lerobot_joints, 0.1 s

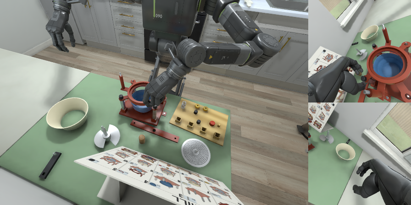R joints 122 88 -111 125 71 -66 41, 413 -374 231, 0 0 -100, 100 -1 0, 34, tips 15 22 124, 24 71 125, 7 71 125, -10 40 66, -22 39 60. L joints 73 40 -71 100 68 -61 13, 523 92 148, 1 0 -100, -70 71 -1, 28, tips 15 -25 124, 24 -68 125, 7 -68 125, -10 -40 66, -21 -39 59. Torso joints 272. Base. Camera 866 191 562, -62 -19 -76, -32 95 3
{"right_j1.pos": 121.6, "right_j2.pos": 88.5, "right_j3.pos": -111.2, "right_j4.pos": 125.1, "right_j5.pos": 71.2, "right_j6.pos": -66.3, "right_j7.pos": 41.2, "right_grip.pos": 35, "right_thumb_x.pos": 15.3, "right_thumb_y.pos": 22.2, "right_thumb_z.pos": 124.5, "right_index_x.pos": 23.7, "right_index_y.pos": 71.0, "right_index_z.pos": 125.3, "right_middle_x.pos": 6.7, "right_middle_y.pos": 70.8, "right_middle_z.pos": 125.2, "right_ring_x.pos": -9.9, "right_ring_y.pos": 39.9, "right_ring_z.pos": 65.7, "right_little_x.pos": -21.6, "right_little_y.pos": 38.6, "right_little_z.pos": 59.6, "left_j1.pos": 73.2, "left_j2.pos": 39.9, "left_j3.pos": -71.3, "left_j4.pos": 100.0, "left_j5.pos": 67.9, "left_j6.pos": -61.2, "left_j7.pos": 12.8, "left_grip.pos": 29, "left_thumb_x.pos": 14.9, "left_thumb_y.pos": -25.1, "left_thumb_z.pos": 124.3, "left_index_x.pos": 23.5, "left_index_y.pos": -67.9, "left_index_z.pos": 125.2, "left_middle_x.pos": 6.7, "left_middle_y.pos": -68.3, "left_middle_z.pos": 124.9, "left_ring_x.pos": -9.6, "left_ring_y.pos": -39.7, "left_ring_z.pos": 66.2, "left_little_x.pos": -21.5, "left_little_y.pos": -39.0, "left_little_z.pos": 59.2, "t1.pos": 271.7, "forward.pos": 0.0, "left.pos": 0.0, "turn_left.pos": 0.0}

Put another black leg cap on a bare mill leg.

{"right_j1.pos": 121.6, "right_j2.pos": 88.5, "right_j3.pos": -111.2, "right_j4.pos": 125.0, "right_j5.pos": 71.2, "right_j6.pos": -66.3, "right_j7.pos": 41.2, "right_grip.pos": 35, "right_thumb_x.pos": 15.5, "right_thumb_y.pos": 22.2, "right_thumb_z.pos": 124.4, "right_index_x.pos": 23.8, "right_index_y.pos": 70.9, "right_index_z.pos": 125.2, "right_middle_x.pos": 6.7, "right_middle_y.pos": 70.9, "right_middle_z.pos": 125.2, "right_ring_x.pos": -10.0, "right_ring_y.pos": 39.9, "right_ring_z.pos": 65.6, "right_little_x.pos": -21.1, "right_little_y.pos": 39.1, "right_little_z.pos": 59.3, "left_j1.pos": 73.8, "left_j2.pos": 40.0, "left_j3.pos": -70.9, "left_j4.pos": 100.1, "left_j5.pos": 68.5, "left_j6.pos": -61.9, "left_j7.pos": 12.7, "left_grip.pos": 29, "left_thumb_x.pos": 14.7, "left_thumb_y.pos": -25.0, "left_thumb_z.pos": 124.3, "left_index_x.pos": 23.5, "left_index_y.pos": -68.0, "left_index_z.pos": 125.1, "left_middle_x.pos": 6.7, "left_middle_y.pos": -68.3, "left_middle_z.pos": 124.9, "left_ring_x.pos": -9.6, "left_ring_y.pos": -39.8, "left_ring_z.pos": 65.9, "left_little_x.pos": -21.3, "left_little_y.pos": -39.1, "left_little_z.pos": 59.4, "t1.pos": 271.6, "forward.pos": 0.1, "left.pos": 0.0, "turn_left.pos": 0.0}
